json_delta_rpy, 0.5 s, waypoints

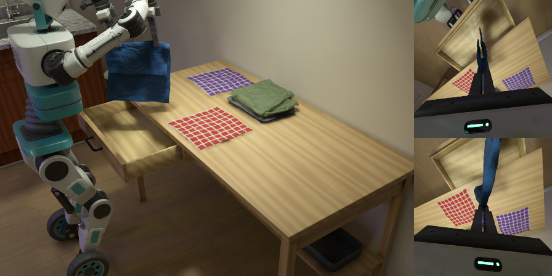R 506 -92 1144, 10 -6 -99, 51 86 0, 4. L 360 -4 1145, 22 -13 -97, 51 86 0, 5. Base. Camera -255 -1770 1771, 44 73 -53, 85 -53 -2

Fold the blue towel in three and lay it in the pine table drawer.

{"right": {"position": {"x": -35.2, "y": -30.8, "z": 1.8}, "rotation": {"roll": 0.2, "pitch": 1.0, "yaw": -14.2}, "grip": 0.02}, "left": {"position": {"x": -7.7, "y": -0.2, "z": 1.2}, "rotation": {"roll": 0.5, "pitch": 1.0, "yaw": -14.1}, "grip": 0.02}}
